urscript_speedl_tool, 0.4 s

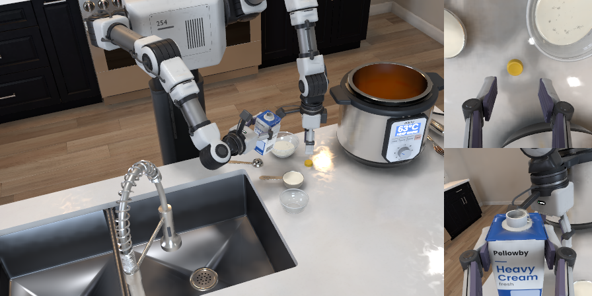R 82 844 1214, 70 5 71, 69 20 -69, 53. L 214 964 1258, -2 100 0, 9 0 100, 50. Camera 1041, -4 61 79, 100 6 0

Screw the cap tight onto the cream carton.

speedl(in_tool([0.001, -0.002, 0.002, 0.00, 0.00, 0.00]), a=5) # right
rq_move(121) # right
speedl(in_tool([-0.004, -0.002, 0.002, -0.01, -0.01, 0.00]), a=5) # left
rq_move(123) # left
